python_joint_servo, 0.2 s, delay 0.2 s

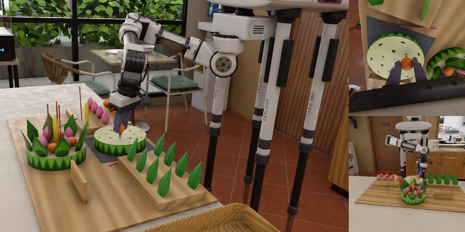R joints 41 108 -95 113 -84 87 -48, 699 78 97, 10 -18 -98, 88 48 0, 28. Torso joints 629. Base. Camera 1108 1036 517, -50 -79 -34, -85 52 6
arm.servo_j([0.724, 1.880, -1.655, 1.975, -1.473, 1.516, -0.843])
arm.gripper.move(0.028)
torso.move(0.629)
base.move(0.000, 0.000, 0.000)

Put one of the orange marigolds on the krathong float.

arm.servo_j([0.717, 1.858, -1.689, 1.981, -1.506, 1.494, -0.830])
arm.gripper.move(0.000)
